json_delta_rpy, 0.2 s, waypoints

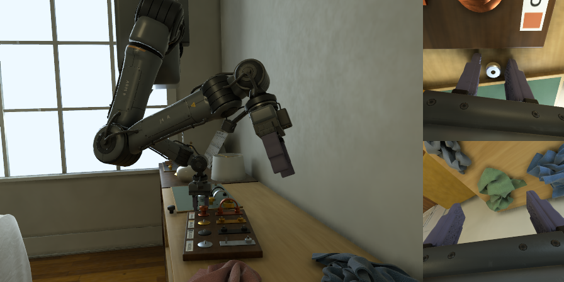R 285 -480 327, 21 -39 -90, 42 86 -27, 94. L 162 273 14, 0 0 -100, -97 26 0, 38. Base. Camera 77 -1115 448, 10 99 -9, 99 -10 -3

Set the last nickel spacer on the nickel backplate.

{"right": {"rotation": {"roll": 0.3, "pitch": -0.1, "yaw": 0.0}}, "left": {"position": {"x": -0.4, "y": -0.1, "z": 5.0}, "grip": 0.00}}
